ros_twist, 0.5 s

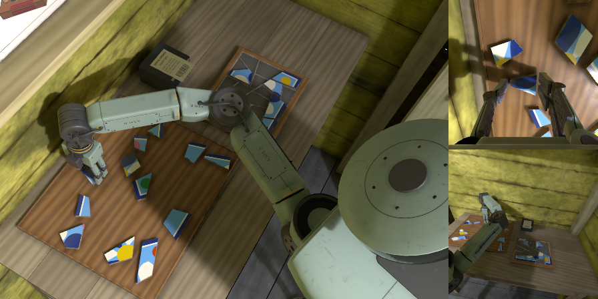R 782 240 35, 0 0 -100, -94 -33 0, 58. Base. Camera 172 477 1267, 29 -39 -87, -70 -71 9

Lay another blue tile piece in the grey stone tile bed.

twist: {linear: {x: 0.000, y: 0.000, z: -0.008}, angular: {x: 0.00, y: 0.00, z: 0.00}}
gripper: {position: 0.058}
cmd_vel: {linear: {x: 0.000, y: 0.000}, angular: {z: 0.000}}
